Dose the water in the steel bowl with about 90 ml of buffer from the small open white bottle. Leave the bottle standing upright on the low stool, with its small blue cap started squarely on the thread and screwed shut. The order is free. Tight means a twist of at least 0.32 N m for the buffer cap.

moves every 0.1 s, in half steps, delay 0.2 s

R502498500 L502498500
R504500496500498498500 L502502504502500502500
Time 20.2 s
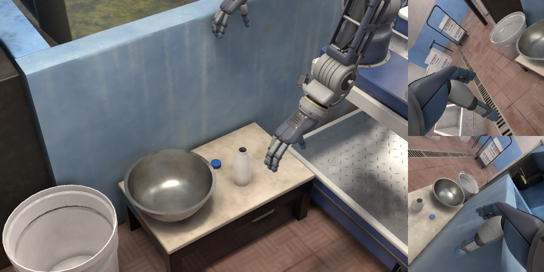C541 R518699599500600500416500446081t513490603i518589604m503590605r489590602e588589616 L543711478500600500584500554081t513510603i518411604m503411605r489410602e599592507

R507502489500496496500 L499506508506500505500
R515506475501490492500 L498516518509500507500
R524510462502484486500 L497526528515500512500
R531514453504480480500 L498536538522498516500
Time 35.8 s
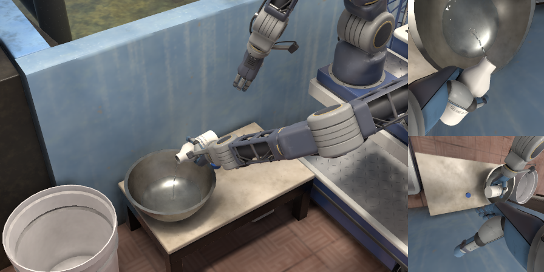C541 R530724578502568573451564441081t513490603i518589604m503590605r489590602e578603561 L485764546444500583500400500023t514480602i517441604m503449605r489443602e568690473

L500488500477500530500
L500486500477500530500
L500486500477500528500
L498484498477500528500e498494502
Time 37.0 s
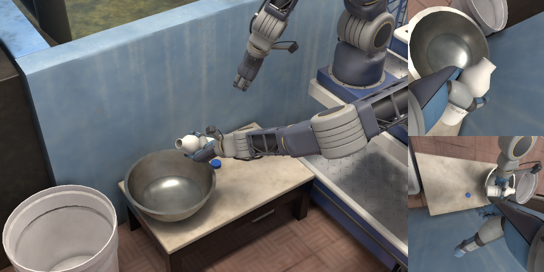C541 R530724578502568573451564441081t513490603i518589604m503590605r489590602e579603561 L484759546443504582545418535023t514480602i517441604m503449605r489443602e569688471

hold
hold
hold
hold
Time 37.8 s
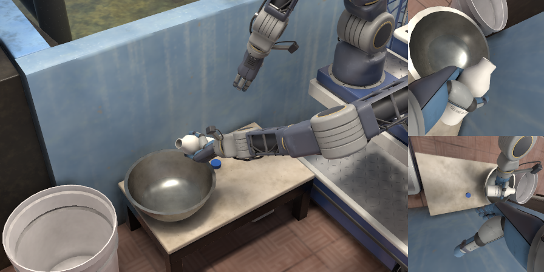C541 R530724578502568573451564441081t513490603i518589604m503590605r489590602e579603561 L484759546443504582545418535023t514480602i517441604m503449605r489443602e569688471

hold
hold
hold
Rr500498500
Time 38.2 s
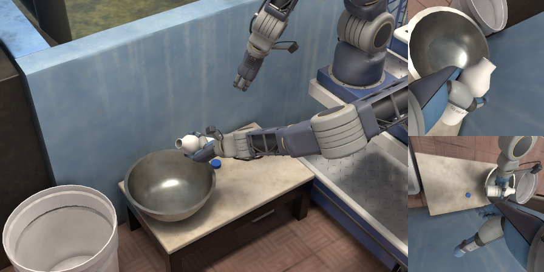C541 R530724578502568573451564441081t513490603i518589604m503590605r489590602e579603561 L484759546443504582545418535023t514480602i517441604m503449605r489443602e569688471

Ri501500500m501500500r500479500
Ri502500500r501454487
Rm502500500r502450465
Rr502466454
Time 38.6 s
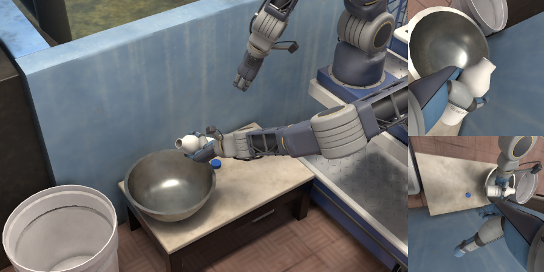C541 R530724578502568573451564441081t513490603i518589604m503590605r489585603e579603561 L484759546443504582545418535023t514480602i517441604m503449605r489443602e569688471

Rr501489468
Rr501498485
Rr500500495
R500498500500500502500t500506501i500492501m500493500 L502498500500500502500
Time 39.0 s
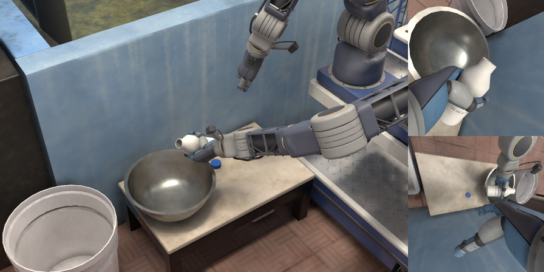C541 R530724578502568573451564441081t513490603i520589604m505590605r491534560e579603561 L484759546443504582545418535023t514480602i517441604m503449605r489443602e569688471

R498502502496502502500t500512501i500485501m500488500r500500499 L508500501498500504500
R494508503492506503500t500513501m500488500 L514500502493500507500
R486516502487510505500t500505501i500501500m499500500 L524502503488500515500
R478522502481514506500t500513501i500496501m500495500r500500499 L534502502484500522500
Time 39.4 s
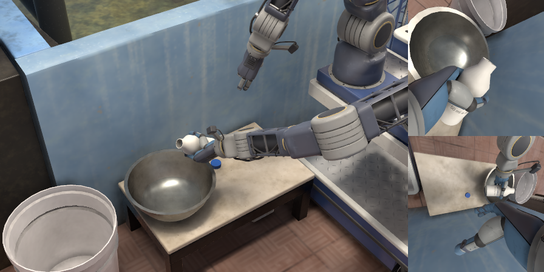C541 R530724578501569572450563440075t513495604i520581606m505584605r491534555e579603561 L485760546443504582546419536023t514480602i517441604m503449605r489443602e569689471

R471528505475518507500t500504500i500497500m500495500r500499500 L542504503481500526500
R469532507473520509500t500513500i500491500m500492500r500500499 L546502503479498530500
R469534505473520511500t501524496i499487499m500487498r500500497 L548504503477498530500
R469534505471520511500t500497500i500501500m500499500r500500501 L548504503477500530500
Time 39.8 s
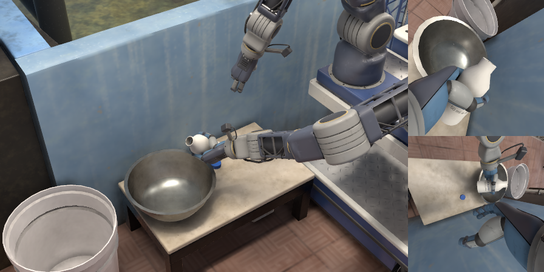C541 R525729579505578562442553438056t513507605i520575606m505576605r492534555e572606563 L492760546443505582558431544023t514480602i517441604m503449605r489443602e570691469

R469534505471520509500t500490499r500500501 L548504505476500532500
R469534507471520509500i501507500m500506501e445530522 L548504505476500532500
R469536507473520509500e444534518 L548504503477500530500
R469536505473520509500 L546504503477500530500
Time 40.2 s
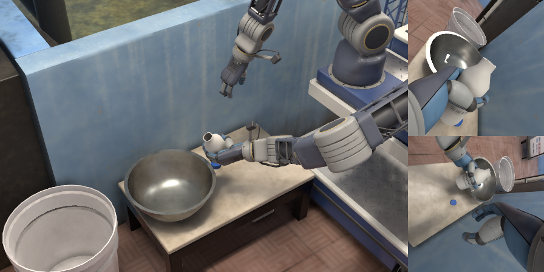C541 R518738579507590543429535439046t513512605i519571606m505571605r492534555e560610568 L502762547441505580570455555022t514480602i517441604m503449605r489443602e571696469

R469534505471522511500 L548506503477500530500
R471536505471520511500 L544508503479500530500
R471538505473518509500 L538520502481500526500
R475540503475514507500 L528536501486500519500
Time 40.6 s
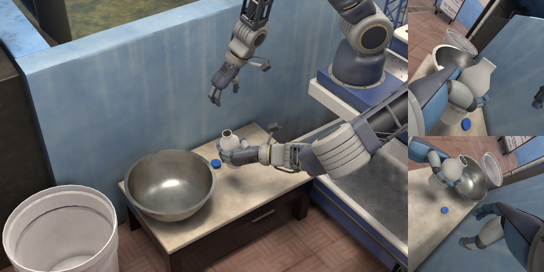C541 R511747580505598519417515447056t513505604i520573606m505574605r492534555e546620575 L513763547439506579578486561022t514480602i517441604m503450605r489443602e571704470

R482550496479506506500 L516556500493500511500
R491560487485496504500 L506570499495500506500
R500570478492484503500 L502576498
R509578475498474502500 L500570498e503550528
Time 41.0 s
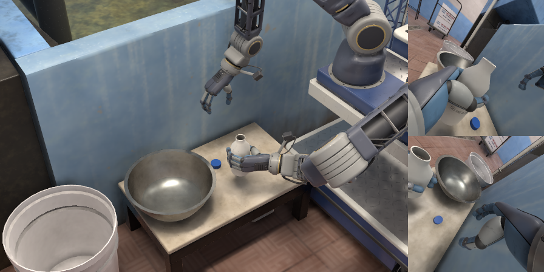C541 R506756579501600504412503452056t513505604i520573606m505574605r492534555e538629580 L518771547439505579579500561022t514480602i517441604m503450605r489443602e572712473

R511582473500470502500 L498554500
R509582471500472502500 L498536500
R503576472500478500500e466580482 L500520500500500500500
R495570473500486500500e472572479 L500508500
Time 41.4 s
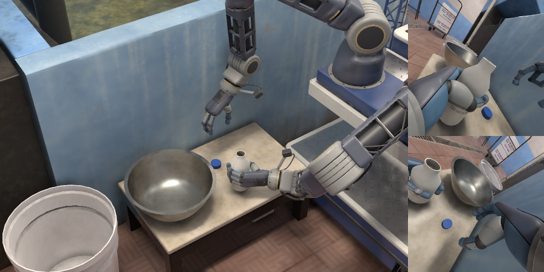C541 R507775573500600500423500436056t513505604i520573606m505574605r492534555e524650580 L518787547439505579579501561022t514480602i517441604m503450605r489443602e573724478

R490558479500492500500e480562484
R488546483
R489530489 Lt502467488i500519495m501512495r500505499
R493516493
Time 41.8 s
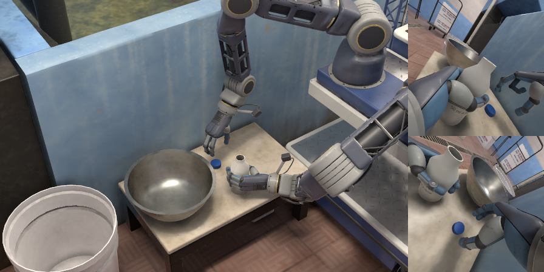C541 R506789568500600500429500429056t513505604i520573606m505574605r492534555e519664576 L518789547439505579579502561022t514480602i517441604m503450605r489443602e574725479

R496506498
hold
hold
R502500500t500503501m500499500
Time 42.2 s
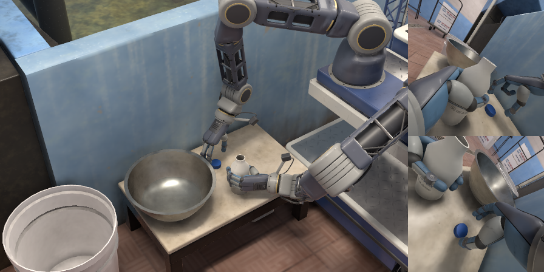C541 R504793566500600500429500429056t513505604i520573606m505574605r492534555e519666576 L518789547439505579579502561022t514480602i517442603m504450604r489444602e574725479

R504510500t500505501i500496500m500495500
R504522502
R502532502t500503500
R502534500t500503500i500499500
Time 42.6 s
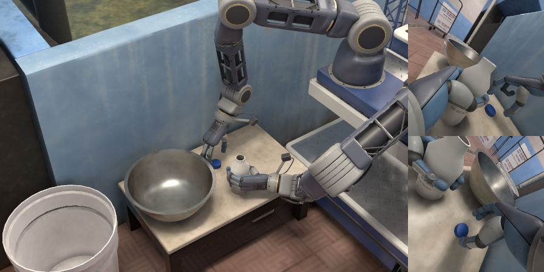C541 R505795566500600500429500429051t513508605i520571606m505571605r492534555e518669576 L518789547439505579579502561022t514481602i517442603m504450604r489444602e574725479

R502528500t500513498i499494499m500494498r500500498
R500518500t500504499i500498499m500497499r500500499
R500508500t500497500i500500499m500501500r500500501
Ri500503500r500500501
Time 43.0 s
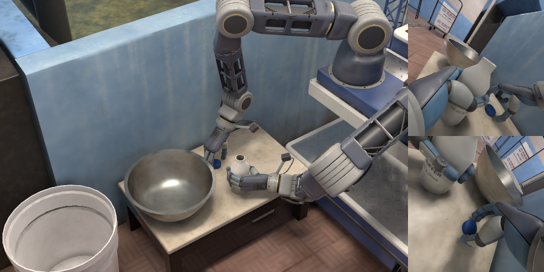C541 R505802567500600500429500429038t513516604i520567605m505566605r492534555e517675576 L518789547439505579579502561022t514481602i517442603m504450604r489444602e573725479

Rr500500501
hold
hold
hold
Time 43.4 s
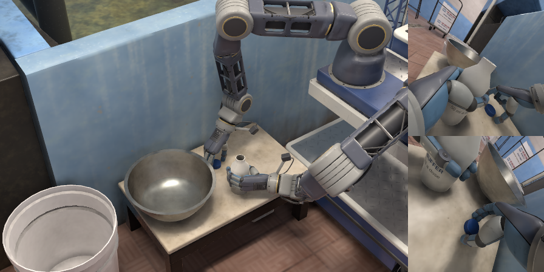C541 R505803567500600500429500429045t513511605i520569605m505568605r492534555e517676576 L518789547439505579579502561022t514481602i517442603m504450604r489444602e574725479

hold
R500498498
hold
hold
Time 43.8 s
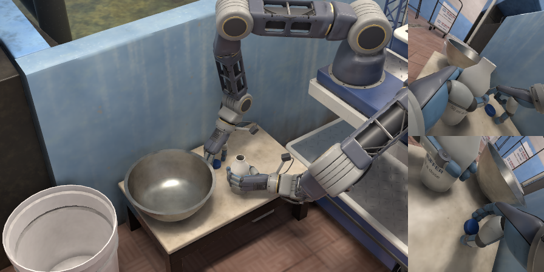C541 R505802567500600500429500429046t513510605i520569605m505569605r492534555e517676576 L518789547439505579579502561022t514481602i517442603m504450604r489444602e574725479

hold
Rt500506500i500495500m500495500
hold
Ri500495500m500495500
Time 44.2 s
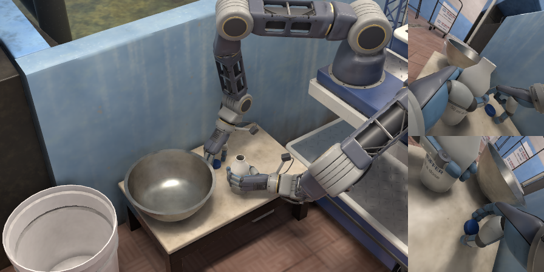C541 R505802566500600500429500429046t513510605i520569605m505568605r492534555e517676576 L518789547439505579579502561022t514481602i517442603m504450604r489444602e574725479

Rt500505500i500495500m500495500
Rt500504500m500495500
Rt500504500i500496500m500495500
Rt500500499i500496500m500501500
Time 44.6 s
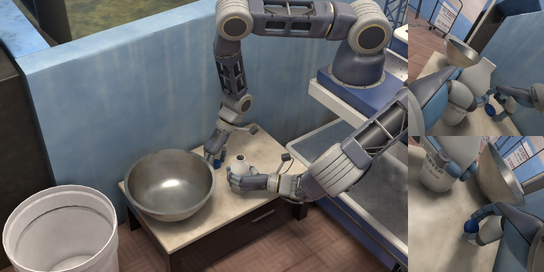C541 R505802566500600500429500429033t513517605i520562605m505562605r492534555e517676576 L518789547439505579579502561022t514481602i517442603m504450604r489444602e574725479

Rm500501500
Ri500496501
Rt500508499i500498500m500496499
Rt501518496i499494498m500491497r500500498
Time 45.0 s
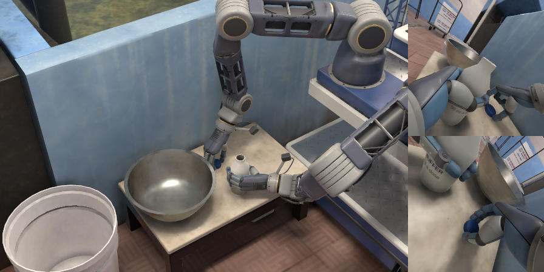C541 R505802566500600500429500429031t513516604i520559605m505562605r492534555e517676576 L518789547439505579579502561022t514481602i517442603m504450604r489444602e574725479

Rt501519496i499494498
Rt502521495i499491498m500490497r500500497
Rt502523493i499489497m500488496
Rt502525492m500487496r500500498
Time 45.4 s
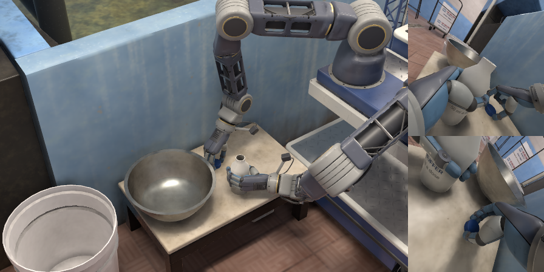C541 R505802566500600500429500429027t513520604i520558605m505560605r492534554e517676576 L518789547439505579579502561022t514481602i517442603m504450604r489444602e574725479

Rt502526491i498487496m499485495r500500498 Lt501467488i500518496m500511496r501505498
Rr500500498
R500492500500498500500r500500498
R500480500500496500500
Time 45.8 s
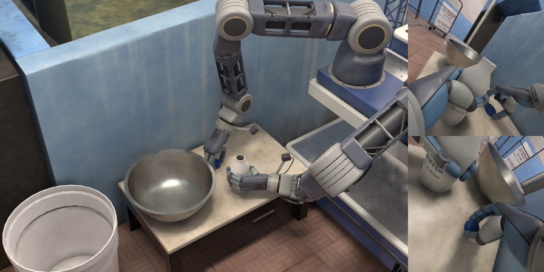C541 R505802566500600500429500429026t513520604i520557605m505560605r492534551e517676576 L518789547439505579579502561022t514481602i518442604m503450605r490444602e574725479

R502462500500490500500r500501498 Li499518495r500504499
R504440498500484500500
R505418494500476500500
R507402491500472500500m501486495r500501498
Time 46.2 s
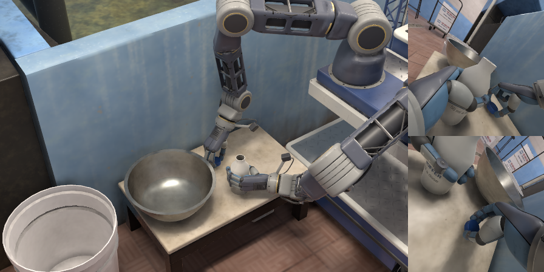C541 R505797566500600500433500426026t513520604i519557605m504560605r492534549e518668576 L518789547439505579579502561022t514481602i518442604m503450605r490444601e574725479

R509396489500470500500e534402498
R509396487500468500500t502527490i499487496m500485495e541404494
R514408481500466500500t502531488i499485495m500483494e541418492
R519428474500466500500t503532487i498484495m500482493r500501500
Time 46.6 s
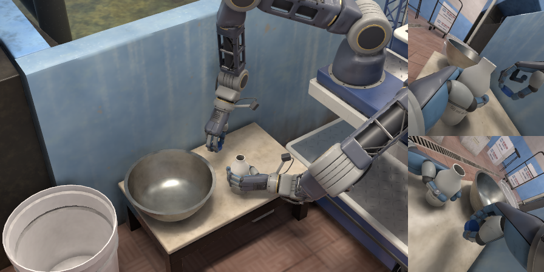C541 R506776564499600500450500413026t513520604i519557605m505560605r492536547e526647576 L518789547439505579579502561022t514481602i517442603m503450605r490444601e574725479

R526452465500466498500t503534485i498484494m500481492
R531474453500464498500
R538490446500462500500
R540498444498462500500
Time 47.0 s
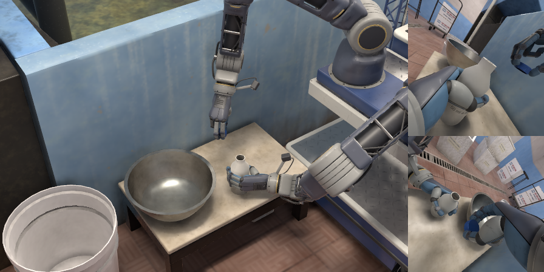C541 R510763559500600500471500404025t513520604i520557605m506560605r492536547e531638574 L518789547439505579579502561022t514481602i518442603m503450605r490444601e574725479

R538500448498464500500
R533500451500470500500
R526500461500476500500
R517498476500484500500
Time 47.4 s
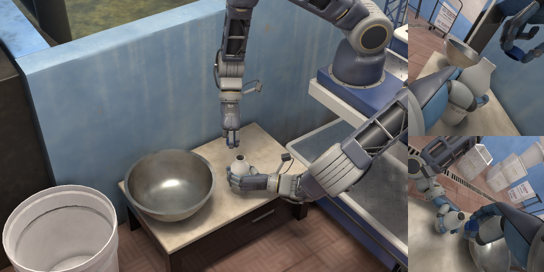C541 R519762546500600500502500400025t513520604i520556605m506560605r492537547e533637565 L518789547439505579579502561022t514481602i518442603m503450605r490444601e574725479

R509498487500470500500
R505498494500440500500
R502500500500418500500
R502500500500410500500
